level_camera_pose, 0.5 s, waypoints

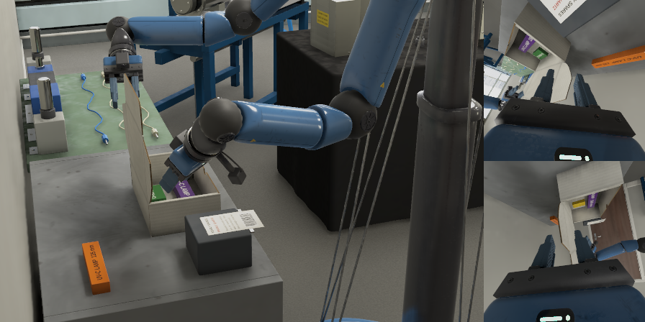R -294 603 1717, 13 57 -81, 99 0 15, 40. L -142 627 1323, -43 74 52, -62 17 -77, 40. Base. Camera 1701, -1 41 91, 100 2 0
R426651679513557419599500515040 L465657581457574552438517423040 B500500500

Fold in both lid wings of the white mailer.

R426650680512557419599500515040 L456651582466558574409500458040
